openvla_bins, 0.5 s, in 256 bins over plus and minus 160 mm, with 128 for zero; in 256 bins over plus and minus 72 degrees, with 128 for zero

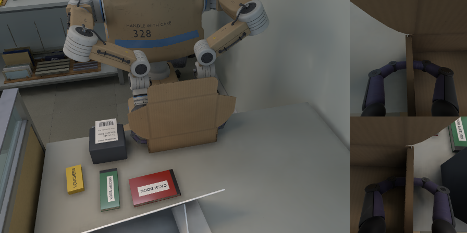R -97 101 1104, 15 99 3, -98 15 -14, 4, tips 0 -11 128, 0 10 129. L 145 57 1131, 15 99 3, -98 15 -14, 4, tips 0 13 128, 0 -8 128. Base. Camera 832, -2 -74 -67

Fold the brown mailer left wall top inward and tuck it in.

128 128 128 128 128 128 0 128 128 128 128 128 128 128 132 132 128 128 128 0 128 125 127 128 131 125 128 128 128
